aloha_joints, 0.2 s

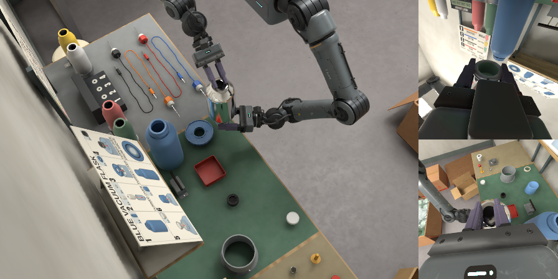R joints 98 16 -103 121 -24 -16 -78, 341 191 399, 9 81 -58, 99 -10 2, 27. L joints -4 53 -74 102 56 23 -143, 351 185 158, 86 -51 9, 51 86 3, 56. Torso joints 498. Camera 747 975 1627, -19 -44 -88, -84 53 -9
[-0.063, 0.921, -1.291, 1.775, 0.985, 0.410, -2.491, 0.60, 1.719, 0.287, -1.804, 2.117, -0.415, -0.277, -1.358, 0.29, 0.498]

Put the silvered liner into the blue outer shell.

[-0.063, 0.921, -1.291, 1.778, 0.986, 0.409, -2.493, 1.00, 1.717, 0.285, -1.806, 2.116, -0.415, -0.279, -1.359, 0.17, 0.498]
